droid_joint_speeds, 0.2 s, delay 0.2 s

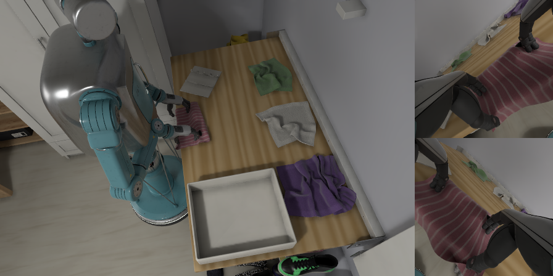R joints -3 24 -64 116 -33 -72 69, 247 -49 795, 6 6 -100, 100 7 6, 71, tips 15 1 124, 21 90 125, 4 85 126. L joints -23 24 -43 121 -37 -61 64, 237 122 793, 7 -5 -100, -99 -8 -7, 62, tips 15 -8 125, 21 -85 126, 4 -85 125. Torso joints 391. Base. Camera 328 -798 1915, 1 55 -84, 98 -18 -11

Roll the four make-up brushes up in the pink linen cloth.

[-0.02, 0.00, -0.01, -0.02, -0.04, 0.02, 0.03, 0.27, 0.000, 0.000, 0.000, -0.004, -0.006, 0.000, 0.000, 0.001, 0.005, -0.03, 0.01, 0.00, 0.02, -0.02, 0.00, 0.00, 0.25, 0.000, 0.000, 0.000, 0.000, 0.000, 0.000, 0.000, -0.005, 0.001, 0.000, 0.000, 0.000, 0.00]
